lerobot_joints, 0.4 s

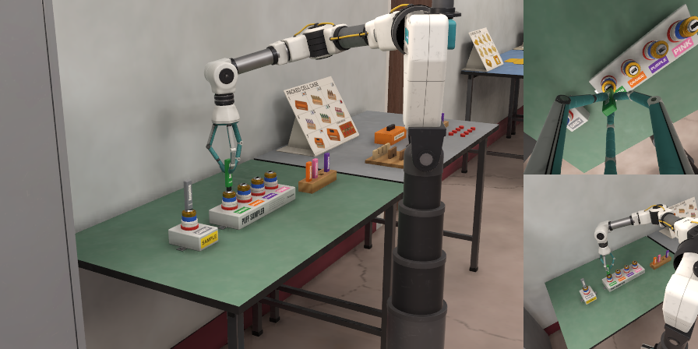R joints 77 48 -91 79 -94 79 34, 564 -257 171, -4 3 -100, -100 6 5, 14, tips 0 -13 198, 11 6 199, -13 7 198. Torso joints 473. Base. Camera 181 1844 795, 13 -95 -29, -99 -13 -2
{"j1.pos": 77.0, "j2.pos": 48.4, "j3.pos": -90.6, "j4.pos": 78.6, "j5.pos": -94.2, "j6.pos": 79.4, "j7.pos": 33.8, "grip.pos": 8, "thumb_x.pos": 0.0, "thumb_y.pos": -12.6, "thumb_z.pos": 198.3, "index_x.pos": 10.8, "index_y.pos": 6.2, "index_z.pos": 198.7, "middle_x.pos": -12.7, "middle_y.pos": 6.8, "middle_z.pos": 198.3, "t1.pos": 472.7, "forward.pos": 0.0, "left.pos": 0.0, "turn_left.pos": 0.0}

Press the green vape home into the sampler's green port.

{"j1.pos": 75.9, "j2.pos": 48.0, "j3.pos": -90.8, "j4.pos": 77.8, "j5.pos": -94.7, "j6.pos": 78.1, "j7.pos": 33.6, "grip.pos": 0, "thumb_x.pos": -1.0, "thumb_y.pos": -9.3, "thumb_z.pos": 197.3, "index_x.pos": 6.6, "index_y.pos": 4.1, "index_z.pos": 197.4, "middle_x.pos": -4.6, "middle_y.pos": 1.9, "middle_z.pos": 195.2, "t1.pos": 472.7, "forward.pos": -0.1, "left.pos": 0.0, "turn_left.pos": 0.0}
